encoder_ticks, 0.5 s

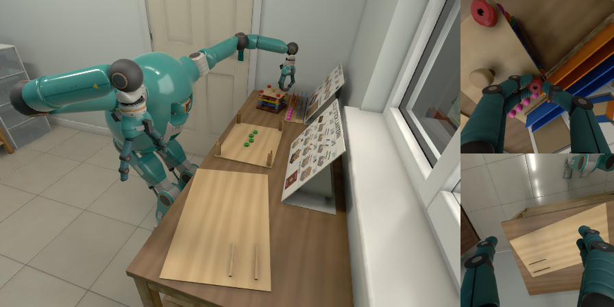R joints 117 122 -67 111 113 -105 -70, 365 -472 251, 0 0 -100, 0 100 0, 126, tips 0 -75 146, 12 74 147, -12 74 147. L joints 127 102 -111 62 -68 82 32, 474 645 120, 1 -1 -100, 65 76 0, 12, tips 0 15 144, 12 -15 146, -12 -14 146. Torso joints 343. Base. Camera 815 -870 666, -35 74 -57, 90 44 3
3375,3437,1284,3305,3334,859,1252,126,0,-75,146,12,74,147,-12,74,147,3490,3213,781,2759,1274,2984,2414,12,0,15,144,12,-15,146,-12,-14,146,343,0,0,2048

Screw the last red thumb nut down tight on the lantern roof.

3376,3436,1285,3306,3334,859,1253,126,0,-75,146,12,74,147,-12,74,147,3481,3215,788,2761,1273,2980,2324,0,0,-2,137,12,-2,141,-12,-3,141,343,0,0,2048
